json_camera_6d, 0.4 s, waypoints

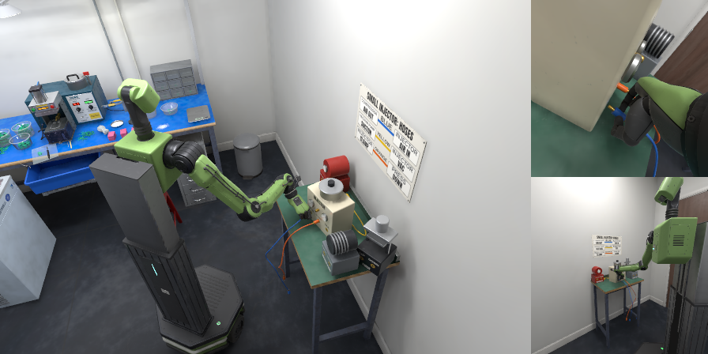R 203 203 1736, 24 71 66, 50 49 -71, 3, tips 18 34 106, 18 58 108, 7 46 62, -10 44 55. Base. Camera 2131, -7 -76 -65
{"arm": {"position": [0.203, 0.203, 1.736], "rotation": [0.831, -0.504, 0.236, 0.500, 0.490, -0.714], "gripper": 0.003, "thumb": [0.018, 0.034, 0.106], "index": [0.018, 0.058, 0.108], "middle": [0.007, 0.046, 0.062], "ring": [-0.010, 0.044, 0.055]}, "base": [0.000, 0.000, 0.000]}

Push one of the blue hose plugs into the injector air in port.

{"arm": {"position": [0.203, 0.203, 1.736], "rotation": [0.831, -0.504, 0.236, 0.500, 0.490, -0.714], "gripper": 0.000, "thumb": [0.020, 0.044, 0.102], "index": [0.021, 0.047, 0.101], "middle": [0.007, 0.045, 0.063], "ring": [-0.010, 0.044, 0.056]}, "base": [0.000, 0.000, 0.000]}
